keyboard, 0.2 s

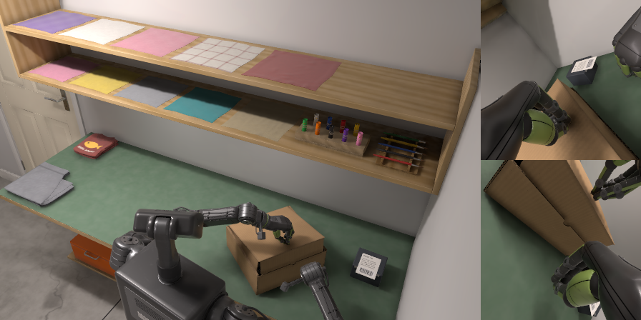R 273 1254 958, 37 93 0, -19 7 98, 0, tips 14 42 122, 22 51 125, 4 50 125, -12 51 122, -27 53 109. L 183 1188 1122, 27 96 4, -94 27 -21, 0, tips 13 -41 124, 22 -48 125, 4 -50 125, -12 -51 122, -28 -53 109. Base. Camera 1384, 0 58 82, 100 0 0

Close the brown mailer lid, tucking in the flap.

L> d1 f13 s1
